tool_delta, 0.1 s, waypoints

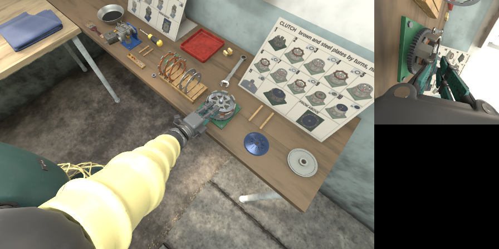R 86 607 350, 67 23 71, 16 -97 17, 10. Base. Camera 691, -2 91 42, 100 2 0

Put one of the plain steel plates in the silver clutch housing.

R503512477501500500504 B500500500
